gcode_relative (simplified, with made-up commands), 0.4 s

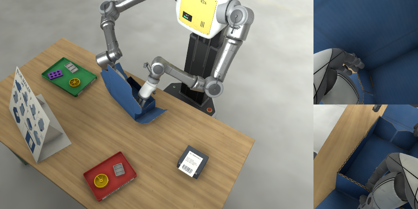R 542 -177 832, -26 -16 -95, 11 97 -20, 0, tips 18 43 122, 19 58 123, 7 48 67, -11 47 59. L 571 32 891, -12 0 -99, -99 -3 12, 104, tips 8 18 128, 25 -121 130, 7 -123 130, -11 -122 126. Base. Camera 1223 614 2052, -47 -36 -81, -65 76 4

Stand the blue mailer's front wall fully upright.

T1 G91 G1 X0.3 Y-0.2 Z-0.2 A0.0 B0.0 C0.0 S0.5
T2 G91 G1 X0.9 Y-0.1 Z-6.3 A0.2 B-5.0 C0.4 S103.7
